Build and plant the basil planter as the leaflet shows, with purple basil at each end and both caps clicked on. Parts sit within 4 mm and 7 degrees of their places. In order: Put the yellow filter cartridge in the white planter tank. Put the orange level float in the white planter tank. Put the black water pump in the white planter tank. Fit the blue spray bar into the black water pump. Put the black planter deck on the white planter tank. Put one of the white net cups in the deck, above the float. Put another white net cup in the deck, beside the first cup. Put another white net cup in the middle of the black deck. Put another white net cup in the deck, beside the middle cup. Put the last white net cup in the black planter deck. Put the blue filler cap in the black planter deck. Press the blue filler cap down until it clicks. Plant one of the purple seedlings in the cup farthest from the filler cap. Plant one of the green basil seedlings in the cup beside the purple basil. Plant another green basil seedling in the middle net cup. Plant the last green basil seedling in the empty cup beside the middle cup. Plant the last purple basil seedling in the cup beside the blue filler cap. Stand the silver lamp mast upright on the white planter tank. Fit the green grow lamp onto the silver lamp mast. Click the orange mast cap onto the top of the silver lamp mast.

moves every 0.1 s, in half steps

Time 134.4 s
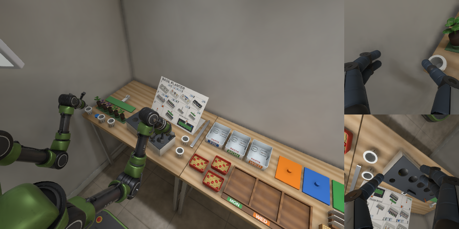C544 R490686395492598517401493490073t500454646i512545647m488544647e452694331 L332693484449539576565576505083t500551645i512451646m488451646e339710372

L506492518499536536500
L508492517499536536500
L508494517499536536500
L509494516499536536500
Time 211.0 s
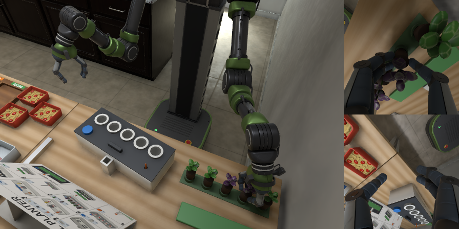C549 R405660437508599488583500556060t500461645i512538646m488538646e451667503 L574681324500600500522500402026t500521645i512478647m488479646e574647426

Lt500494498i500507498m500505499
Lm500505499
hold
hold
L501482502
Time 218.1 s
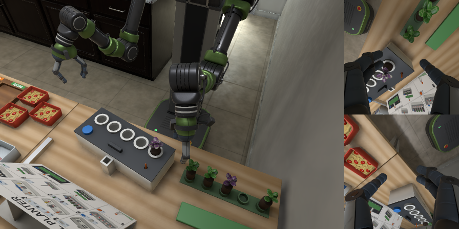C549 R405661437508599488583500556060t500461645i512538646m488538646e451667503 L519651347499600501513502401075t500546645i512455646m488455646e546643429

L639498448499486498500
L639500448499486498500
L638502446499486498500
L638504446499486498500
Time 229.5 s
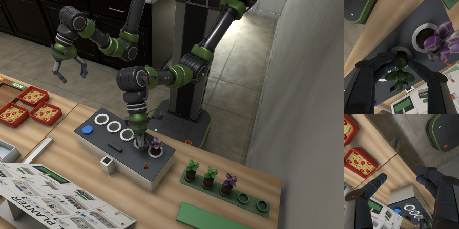C549 R405661438508599488583500556060t500461645i512538646m488538646e451667503 L482669365502600501521500402021t500519645i512481646m488481646e531645442

Lt500501500i500499500m500499500
L502500504t500503500i500498500m500498500
L503488501502500499500t500504500i500497500m500497500
L503472501502498499500t500505500i500496500m500495500
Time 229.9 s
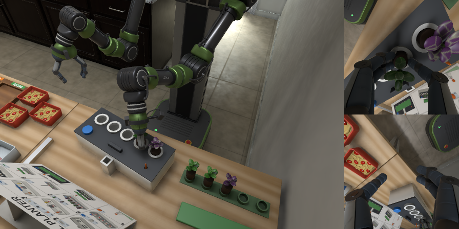C549 R405661438508599488583500556060t500461645i512538646m488538646e451667503 L482669365502600501520500402026t500521645i512479647m488479646e531646442

L503446501t500513500i500488500m500487500
L504426500t500520500i500481500m500481500
L514410497t500521500i500479500m500480500
L529404490
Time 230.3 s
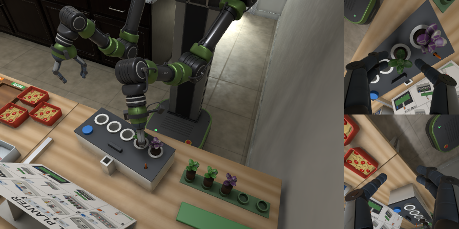C549 R405661438508599488583500556060t500461645i512538646m488538646e451667503 L483659365502600501521501402060t500539646i512462647m488462647e529642439

L562418476
L590438461501500502500
L614462451
L626478448
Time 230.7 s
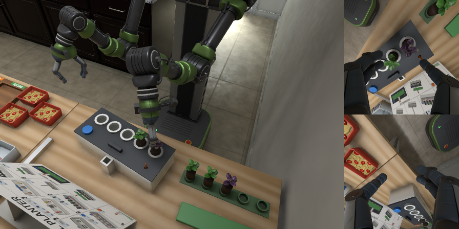C549 R405661438508599488583500556060t500461645i512538646m488538646e451667503 L494648359502600501521501402074t500546645i512454647m488455646e533639434

L629490446498500501500
L631500445
L629508446
L629514446
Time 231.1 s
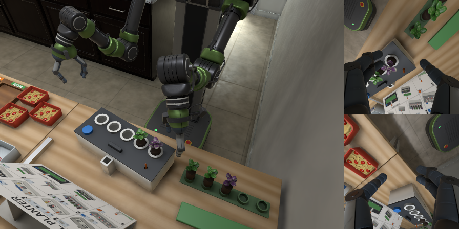C549 R405661438508599488583500556060t500461645i512538646m488538646e451667503 L514648350501600501521501402075t500546645i512454647m488455646e543642429

L628524447498498501500
L626534448
L615548453
L602558458
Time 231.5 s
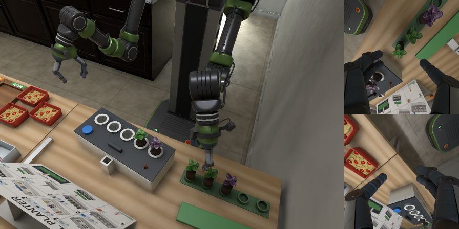C549 R405661437508599488583500556060t500461645i512538646m488538646e451667503 L534653342501600501522500402075t500546645i512454647m488455646e554644427

L574562469
L547558483
L523540493
L511522499
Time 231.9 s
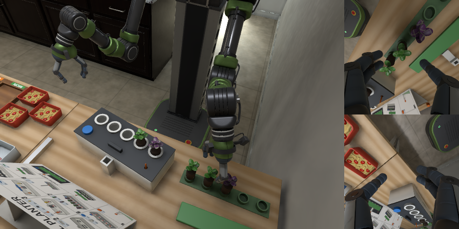C549 R405660437508599488583500556060t500461645i512538646m488538646e451667503 L543662337501600501522500402075t500546645i512454647m488455646e559647428

hold
hold
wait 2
L499498503501500502500
L499500503t500495500i500504500m500504500
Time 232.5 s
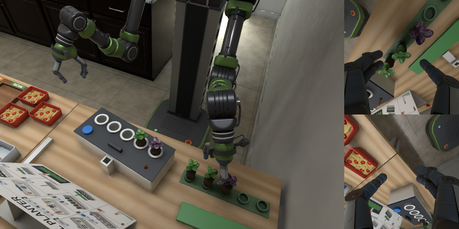C549 R405661437508599488583500556060t500461645i512538646m488538646e451667503 L544663337501600500522500402075t500546645i512454647m488455646e560647428

L499512503i500505500m500505500
L501530502498500501500t500495500m500505500
L501554502t500495500i500505500m500505500
L500568500t500495500i500505500m500505500
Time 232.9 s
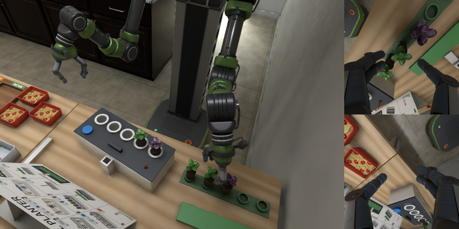C549 R405661437508599488583500556060t500461645i512538646m488538646e451667503 L543667337500600500522500402064t500541645i512459647m488460646e560649430

L498572501t500495500i500505500m500505500
L499566503t500495500i500505500m500505500
L499552503t500495500i500505500m500505500
L500542504t500495500i500505500m500505500
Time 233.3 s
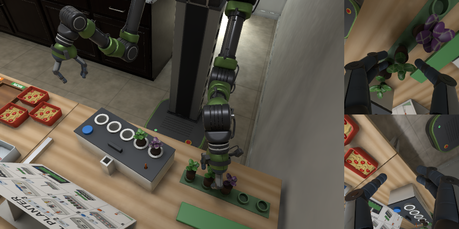C549 R405661437508599488583500556060t500461645i512538646m488538646e451667503 L543678337500600500522500402053t500535645i512465647m488466646e561652433

L501526502t500495500i500505500m500505500
Lt500495500i500505500m500505500
Lt500495500i500505500m500505500
L501500502t500495500i500506500m500505500
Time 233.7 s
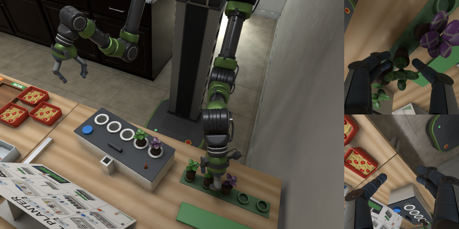C549 R405660437508599488583500556060t500461645i512538646m488538646e451667503 L543681337500600500522500402042t500529645i512470647m488471647e561653434

Lt500495500i500506500m500505500
Lt500495500i500506500m500505500
Lt500495500i500506500m500505500
Lt500495500i500506500m500505500
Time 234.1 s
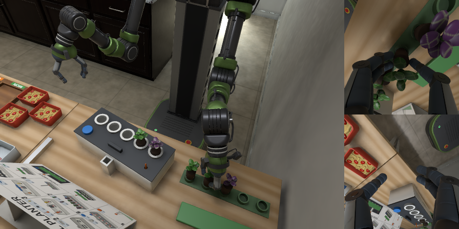C549 R405661437508599488583500556060t500461645i512538646m488538646e451667503 L543681337500600500522500402030t500524645i512477647m488477647e561653434

Lt500495500i500506500m500505500
Lt500501500i500500499m500505500
Lt500498499i500503499m500501500
Lt500494498i500505498m500502499
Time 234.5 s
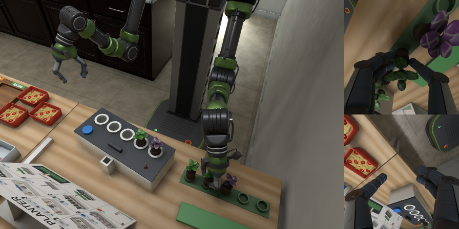C549 R405661437508599488583500556060t500461645i512538646m488538646e451667503 L543681337500600500522500402027t500523646i512478647m488480647e561653434

Lt500492498i500506499m500502499
Lt500494499i500505499
Lm500503499
hold
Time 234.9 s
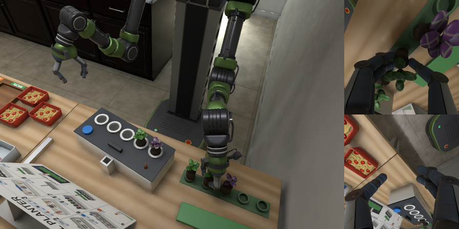C549 R405661437508599488583500556060t500461645i512538646m488538646e451667503 L543681337500600500522500402025t500521645i512479647m488480647e561653434

hold
Lm500503499
L499498503
Li500505498
Lt500495498i500506498m500504499
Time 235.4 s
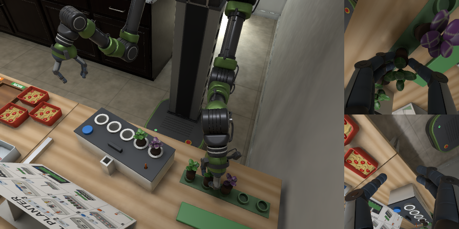C549 R405661437508599488583500556060t500461645i512538646m488538646e451667503 L543681337500600500522500402024t500521645i512479647m488480646e561653434

hold
Lt500494498
hold
hold
L501482502
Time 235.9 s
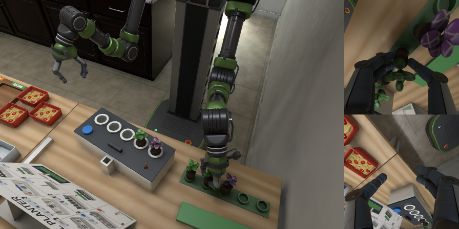C549 R405661437508599488583500556060t500461645i512538646m488538646e451667503 L543681337500600500522500402023t500520645i512480647m488481646e561653434

L501462502
L501432502501502502500
L501408502
L499384503501504502500
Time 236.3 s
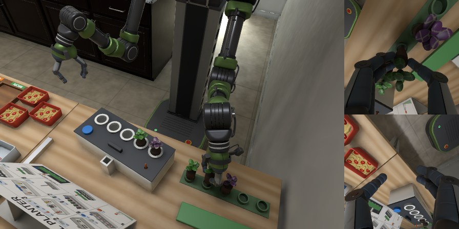C549 R405661437508599488583500556060t500461645i512538646m488538646e451667503 L543673337499600500521500402022t500520645i512480646m488481646e560651431

L496366506
L487356509500504500500
L474354515500506500500
L451366527
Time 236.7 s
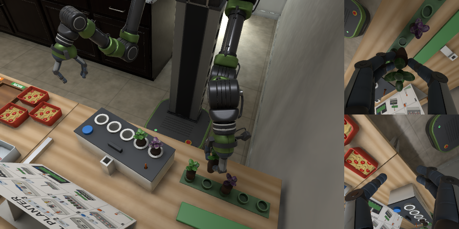C549 R405660437508599488583500556060t500461645i512538646m488538646e451667503 L541652338499600500519500402022t500519645i512480646m488481646e558643425

L429378538501506502500
L406402550
L389422556501506502500
L379444561503506501500
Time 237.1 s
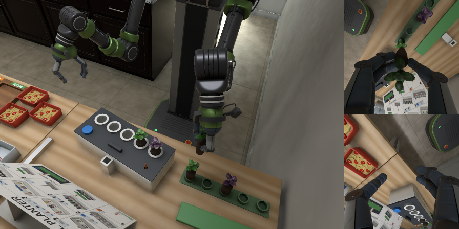C549 R405661437508599488583500556060t500461645i512538646m488538646e451667503 L528635344498600500516501401022t500519645i512480646m488481646e550636422

L371460565
L368474567503506501500
L368484567
L368490567501506502500
